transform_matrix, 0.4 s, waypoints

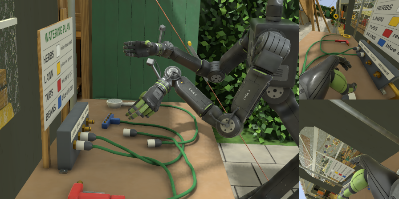R 581 -65 310, -1 99 16, 100 1 -3, 96, tips 15 -12 123, 21 106 124, 4 106 125, -13 107 122, -28 104 102. L 541 296 114, 74 12 -67, 16 -99 0, 48, tips 15 -15 124, 23 -78 125, 6 -78 125, -10 -40 66, -21 -39 59. Camera 265 1732 600, 14 -95 -28, -99 -15 3
right matrix: 0.033 0.999 -0.008 0.581 -0.164 0.013 0.986 -0.065 0.986 -0.031 0.164 0.310; gripper: 0.096; thumb: 0.015 -0.012 0.123; index: 0.021 0.106 0.124; middle: 0.004 0.106 0.125; ring: -0.013 0.107 0.122; little: -0.028 0.104 0.102
left matrix: 0.659 0.155 0.736 0.541 0.102 -0.988 0.117 0.296 0.745 -0.002 -0.667 0.114; gripper: 0.048; thumb: 0.015 -0.015 0.124; index: 0.023 -0.078 0.125; middle: 0.006 -0.078 0.125; ring: -0.010 -0.040 0.066; little: -0.021 -0.039 0.059

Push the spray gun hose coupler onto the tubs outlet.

right matrix: 0.034 0.999 -0.008 0.581 -0.163 0.014 0.987 -0.066 0.986 -0.032 0.163 0.310
left matrix: 0.641 0.102 0.760 0.521 0.060 -0.995 0.083 0.246 0.765 -0.008 -0.644 0.071
